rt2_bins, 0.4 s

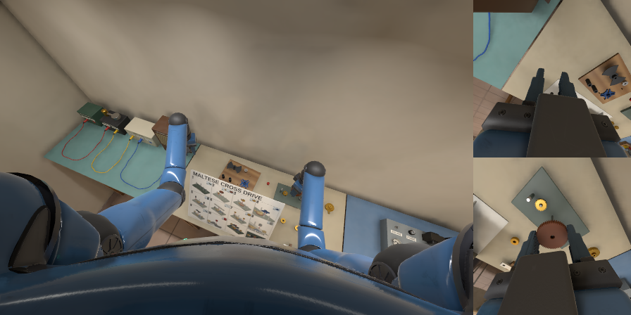R 427 -269 112, 0 0 -100, 68 -73 0, 52. L 567 294 171, -4 0 -100, 22 -98 -1, 29. Base. Camera 98 6 941, 51 5 -86, 9 -100 0

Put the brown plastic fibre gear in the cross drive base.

0 128 127 123 128 128 128 140 128 128 128 128 128 128 176 128 128 128
